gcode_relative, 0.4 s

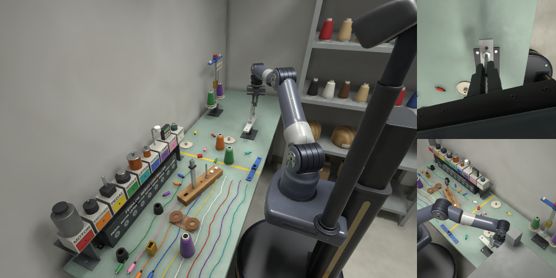R 389 -534 184, -1 0 -100, -97 -23 1, 7. Base. Camera 125 785 830, 34 -75 -57, -92 -40 -2

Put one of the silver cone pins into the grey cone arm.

G91 G1 X0.0 Y0.9 Z-1.1 A0.2 B-0.1 C0.4 S0.0
